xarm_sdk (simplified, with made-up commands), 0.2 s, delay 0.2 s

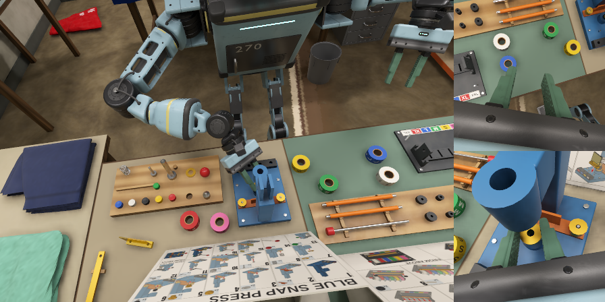R 582 -99 70, 66 41 -63, 52 -85 0, 28. L 449 280 274, 46 -25 -85, -47 -88 1, 36. Base. Camera 876 -165 734, -54 -2 -84, 11 99 -9
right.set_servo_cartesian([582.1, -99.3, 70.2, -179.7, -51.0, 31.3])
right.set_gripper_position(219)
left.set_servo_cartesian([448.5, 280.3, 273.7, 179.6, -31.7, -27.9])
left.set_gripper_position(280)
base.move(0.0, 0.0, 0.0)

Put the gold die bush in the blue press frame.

right.set_servo_cartesian([584.4, -98.5, 60.6, -179.8, -51.1, 31.3])
right.set_gripper_position(151)
left.set_servo_cartesian([448.1, 279.8, 274.1, 179.6, -31.8, -27.9])
base.move(-0.1, -0.1, 0.0)
